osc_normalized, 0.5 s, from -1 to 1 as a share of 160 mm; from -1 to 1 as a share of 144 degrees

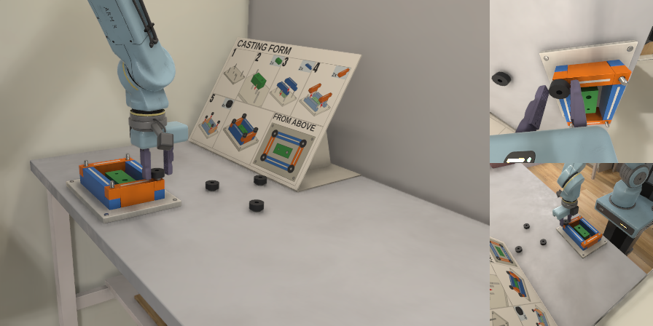R 478 -10 69, 0 0 -100, -100 -9 0, 36. Camera 87 -837 390, 57 76 -31, 81 -59 4

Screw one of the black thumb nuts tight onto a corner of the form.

[0.060, -0.080, 0.000, -0.001, -0.001, 0.399, -0.01]
